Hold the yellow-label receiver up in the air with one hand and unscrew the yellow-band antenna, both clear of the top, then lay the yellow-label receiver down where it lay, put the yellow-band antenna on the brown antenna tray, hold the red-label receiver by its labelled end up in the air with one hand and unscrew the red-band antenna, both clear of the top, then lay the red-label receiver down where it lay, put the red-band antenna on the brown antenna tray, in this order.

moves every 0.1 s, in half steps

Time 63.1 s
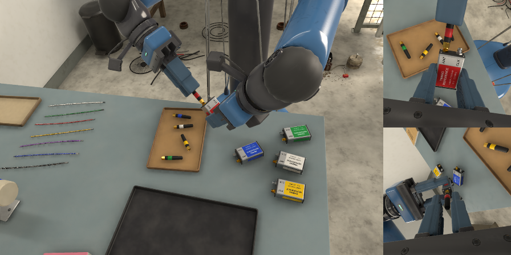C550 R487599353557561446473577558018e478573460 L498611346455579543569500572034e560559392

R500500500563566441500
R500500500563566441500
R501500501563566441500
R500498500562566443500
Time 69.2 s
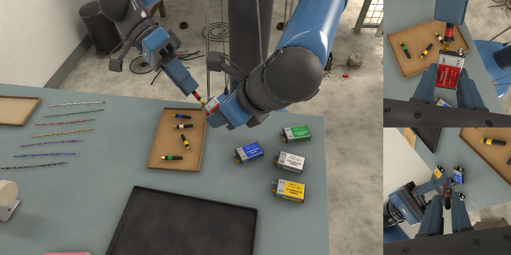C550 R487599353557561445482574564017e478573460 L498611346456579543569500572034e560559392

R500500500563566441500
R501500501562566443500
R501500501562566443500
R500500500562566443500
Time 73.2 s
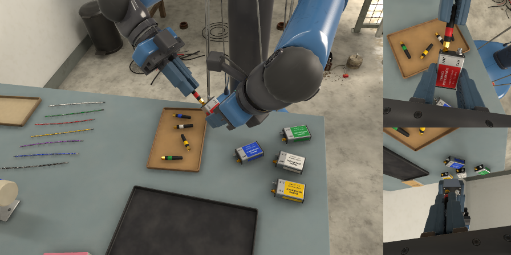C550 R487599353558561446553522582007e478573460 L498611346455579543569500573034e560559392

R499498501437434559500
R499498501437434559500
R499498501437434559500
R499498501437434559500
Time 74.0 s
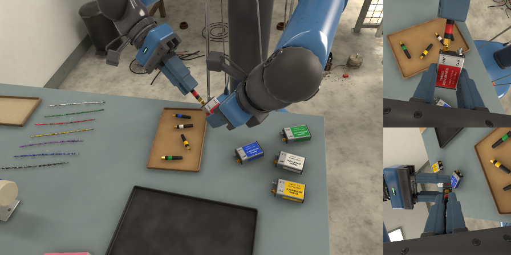C550 R486598354557562446440577524007e478573460 L498611346455579543569500572034e560559392

hold
hold
R495496506501502499500 L504504498
R489492509505506494500 L508510497499500499500
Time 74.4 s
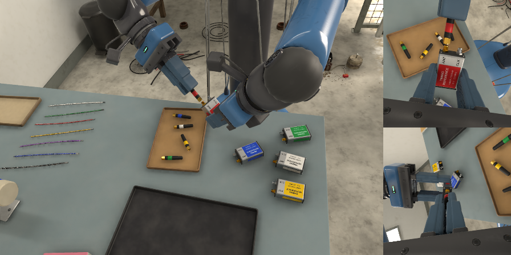C550 R486598354557562446440577524007e479573461 L498612346455579543569500572034e560559392

R486494509518518481500 L517520499494500495500
R485500505531532469500 L523528505490502488500
R486508498547546456500 L526532510487502482500
R488516492558558447500 L527532515484502479500
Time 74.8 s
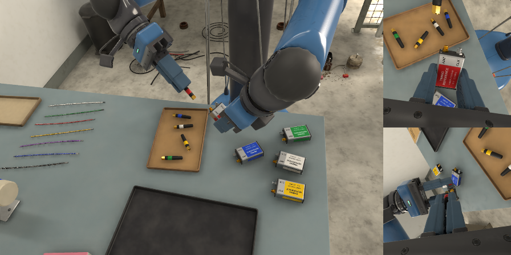C550 R482598355559561446468578553007e479573460 L503618347463585537570499572034e561561395

R490520490562562443500 L532532516482500478500
R490518490562562443500 L533528514479500478500
R490518490563562444500 L533522514479502478500
R490520490564564443500 L536518514481502479500
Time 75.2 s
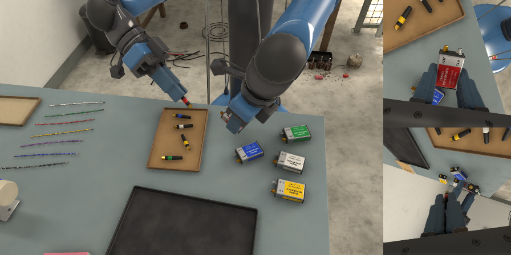C550 R480602353560560447531543585007e477573457 L510624350478595524570498571034e564566405

R490520490564564443500 L537514513481500479500
R488518492564562443500 L537512510480498481500
R488518492564562443500 L537508507480500481500
R488518492564562443500 L536508506481500482500
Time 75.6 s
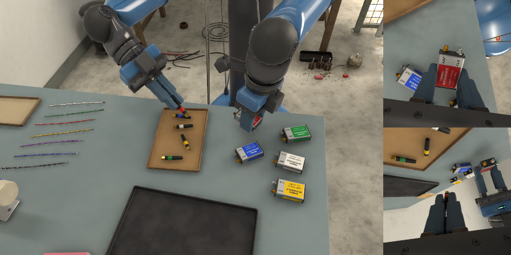C550 R478607351561559448575479563007e476574454 L519627352493599509570499572034e567569413

R488518492564562443500 L526518505484500488500
R490518493564562443500 L516528504490500493500
R490518493566562441500 L509532503496500496500
R488518492567562442500 L503532500
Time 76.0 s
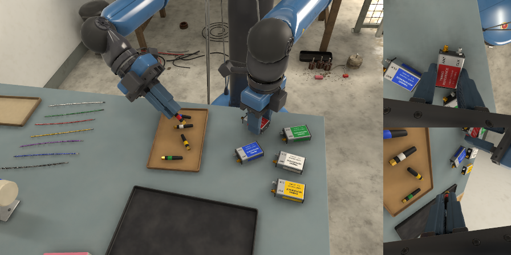C550 R475611349563558448569427502007e475574451 L523632353500600500569500572034e569571418

R488518492567560442500 L500522500
R490518493567560442500 L500510500500500500516
R490516493566560444500
R488514495566560444500 L499500501
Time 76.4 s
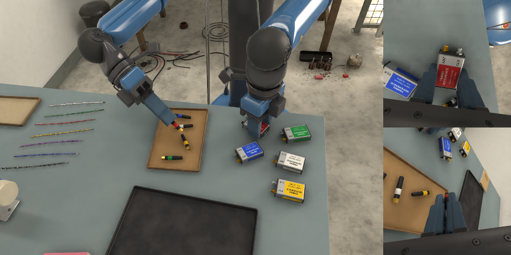C550 R473615347564557448519423439007e473573448 L523636353500600500569500572034e569571418

R488516495567560442500
R488516495567560442500
R488514495565558445500
R491514495559552448500
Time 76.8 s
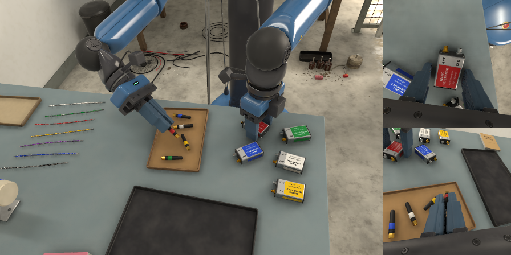C550 R470619346565555447458468415007e471573445 L523636353500600500569500572050e569571418

R493510496544540462500
R496506499530526476500
R497502500517512488500
hold
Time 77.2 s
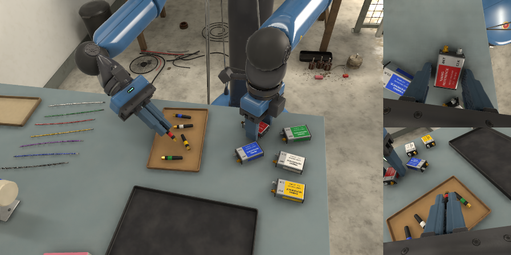C550 R469620345565555447437500422007e471573444 L523636353500600500569500572050e569571418

hold
hold
R501506501 L500492500
R501514501 L500480500
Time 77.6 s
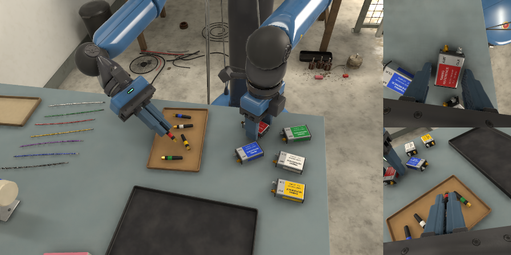C550 R469621346565555447437500422007e471573444 L523634353500600500569500572050e569571418

R500526500 L500468500
R500534500 L500456500
R500532500 L501444499
R500526500 L500434497500500500520
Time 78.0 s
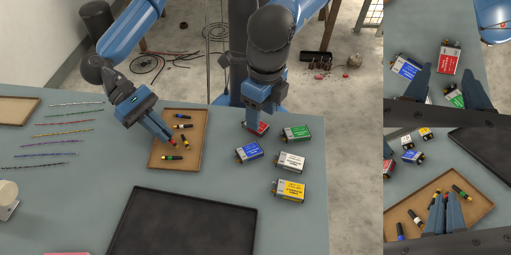C550 R469628345565555447437500422007e470573442 L523623353500600500569500572050e569571418

R500516500 L499428499
R500506500500500500510 L500430500
R500502500500500500509 L501446501
L501466501
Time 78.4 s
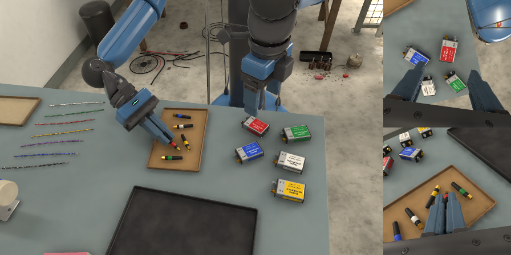C550 R469630345565555447437500422007e469573442 L523610353500600500569500572070e568570416

L500484500
hold
hold
hold
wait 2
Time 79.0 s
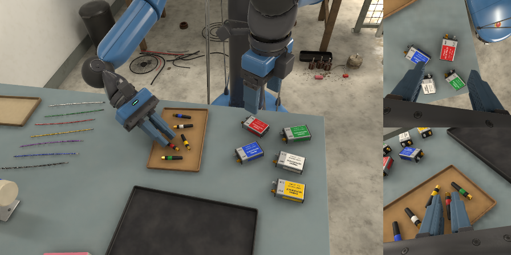C550 R469630345565555447437500422016e469573442 L523609353500600500569500572070e568570416

R497488503
R493472507
R489454512
R485440513499500499540
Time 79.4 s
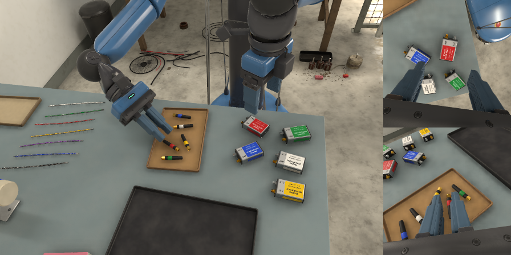C550 R468624347565555447437500422016e470573444 L523609353500600500569500572070e568570416

R479434516499500499540
R478436518500500500540
R484452515500500500540
R489468509500500500540
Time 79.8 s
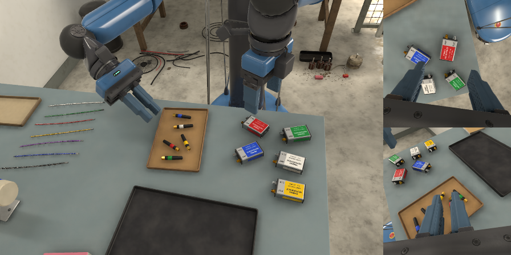C550 R463611350565555447437499422016e471573447 L523609353500600500569500572070e568570416

R496484504501500499540
R500496500501500499540
R500500500500500500540
R500500500500500500540
